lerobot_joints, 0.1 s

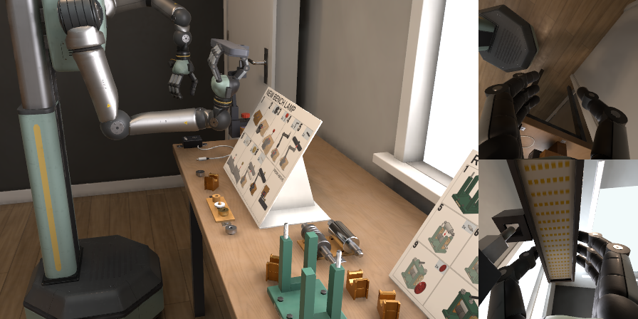R joints 8 1 -6 88 49 72 43, 518 -312 370, 14 -19 97, -99 -2 13, 56, tips 0 -38 145, 23 35 146, 0 35 146, -23 36 147. L joints 104 48 -115 123 -73 0 13, 432 230 131, 0 1 -100, 86 51 0, 61, tips 0 40 145, 23 -38 146, 0 -38 146, -23 -38 146. Torso joints 726. Base. Camera 199 -1752 557, 22 91 -35, 97 -23 0
{"right_j1.pos": 7.5, "right_j2.pos": 1.5, "right_j3.pos": -5.6, "right_j4.pos": 88.3, "right_j5.pos": 48.5, "right_j6.pos": 71.6, "right_j7.pos": 43.1, "right_grip.pos": 44, "right_thumb_x.pos": 0.0, "right_thumb_y.pos": -38.1, "right_thumb_z.pos": 144.8, "right_index_x.pos": 23.0, "right_index_y.pos": 35.2, "right_index_z.pos": 145.5, "right_middle_x.pos": 0.0, "right_middle_y.pos": 35.4, "right_middle_z.pos": 146.3, "right_ring_x.pos": -23.0, "right_ring_y.pos": 35.7, "right_ring_z.pos": 147.2, "left_j1.pos": 103.8, "left_j2.pos": 47.6, "left_j3.pos": -115.3, "left_j4.pos": 122.5, "left_j5.pos": -73.0, "left_j6.pos": -0.4, "left_j7.pos": 13.3, "left_grip.pos": 48, "left_thumb_x.pos": 0.0, "left_thumb_y.pos": 40.3, "left_thumb_z.pos": 144.8, "left_index_x.pos": 23.0, "left_index_y.pos": -38.4, "left_index_z.pos": 146.4, "left_middle_x.pos": 0.0, "left_middle_y.pos": -38.4, "left_middle_z.pos": 146.3, "left_ring_x.pos": -23.0, "left_ring_y.pos": -38.5, "left_ring_z.pos": 146.5, "t1.pos": 726.0, "forward.pos": 0.0, "left.pos": 0.0, "turn_left.pos": 0.0}

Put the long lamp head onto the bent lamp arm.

{"right_j1.pos": 9.7, "right_j2.pos": -2.2, "right_j3.pos": -1.7, "right_j4.pos": 84.4, "right_j5.pos": 48.1, "right_j6.pos": 77.3, "right_j7.pos": 46.4, "right_grip.pos": 33, "right_thumb_x.pos": 0.0, "right_thumb_y.pos": -9.7, "right_thumb_z.pos": 137.6, "right_index_x.pos": 23.0, "right_index_y.pos": 19.2, "right_index_z.pos": 143.5, "right_middle_x.pos": 0.0, "right_middle_y.pos": 17.8, "right_middle_z.pos": 142.5, "right_ring_x.pos": -23.0, "right_ring_y.pos": 18.7, "right_ring_z.pos": 144.2, "left_j1.pos": 103.8, "left_j2.pos": 47.6, "left_j3.pos": -115.3, "left_j4.pos": 122.5, "left_j5.pos": -72.9, "left_j6.pos": -0.4, "left_j7.pos": 13.2, "left_grip.pos": 49, "left_thumb_x.pos": 0.0, "left_thumb_y.pos": 40.4, "left_thumb_z.pos": 144.8, "left_index_x.pos": 23.0, "left_index_y.pos": -38.6, "left_index_z.pos": 146.4, "left_middle_x.pos": 0.0, "left_middle_y.pos": -38.7, "left_middle_z.pos": 146.3, "left_ring_x.pos": -23.0, "left_ring_y.pos": -38.8, "left_ring_z.pos": 146.5, "t1.pos": 726.1, "forward.pos": 0.0, "left.pos": 0.0, "turn_left.pos": 0.0}
